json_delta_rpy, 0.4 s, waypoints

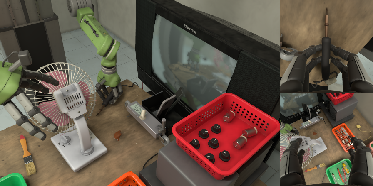R 608 -146 1077, 19 58 -79, 91 -41 -7, 126, tips 18 -74 147, 18 74 147, -18 74 147, -18 -74 147. L 355 156 771, -3 -3 -100, -88 -47 4, 14, tips 18 14 146, 18 -16 146, -18 -15 145, -18 13 145. Camera 1072 -230 1477, -61 47 -64, 60 80 2

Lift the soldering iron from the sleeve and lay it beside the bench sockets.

{"right": {"position": {"x": 0.2, "y": 0.0, "z": -0.1}}, "left": {"position": {"x": 0.1, "y": 0.7, "z": -5.5}, "rotation": {"roll": 0.2, "pitch": -0.5, "yaw": -0.1}, "grip": 0.00, "thumb": {"thumb_x": 0.0, "thumb_y": -22.4, "thumb_z": -10.5}, "index": {"index_x": 0.0, "index_y": 30.3, "index_z": -14.7}, "middle": {"middle_x": 0.0, "middle_y": 29.7, "middle_z": -14.7}, "ring": {"ring_x": 0.0, "ring_y": -29.9, "ring_z": -16.1}}}
